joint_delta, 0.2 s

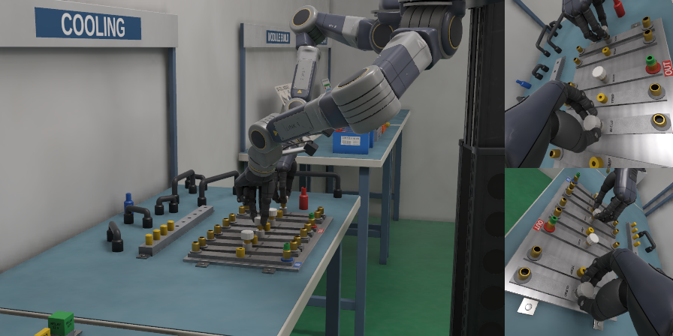R joints 43 93 -146 107 -27 -4 104, 365 -130 58, 0 1 -100, 42 91 1, 18, tips 14 31 124, 24 64 125, 6 65 125, -10 41 57, -21 41 51. L joints 53 66 -113 95 82 -39 -33, 418 95 59, 0 1 -100, -30 95 1, 18, tips 16 -30 124, 24 -62 125, 5 -64 125, -10 -42 57, -22 -42 51. Torso joints 671. Base. Camera 379 1584 440, 4 -98 -18, -100 -4 0

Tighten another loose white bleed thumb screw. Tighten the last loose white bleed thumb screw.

R496492489543624367473485t503524491i498490497m500488495r500500500l500501499 L467501533448625429295485t501475491i498510497m500512495r500500500l501501500 T499 B500500500
